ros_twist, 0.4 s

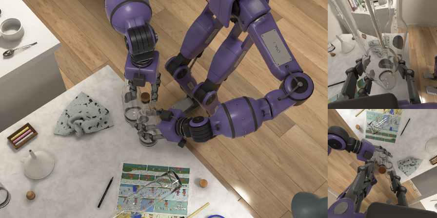R 563 259 365, 0 0 -100, 67 -74 0, 52. L 558 239 143, 32 -80 -50, -93 -37 0, 72. Camera 999 894 1526, -33 -40 -86, -77 64 -1

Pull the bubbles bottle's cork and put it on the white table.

right_twist: {linear: {x: 0.001, y: -0.004, z: -0.071}, angular: {x: 0.00, y: 0.00, z: 0.00}}
right_gripper: {position: 0.044}
left_twist: {linear: {x: 0.000, y: 0.000, z: 0.000}, angular: {x: 0.00, y: 0.00, z: 0.00}}
left_gripper: {position: 0.063}
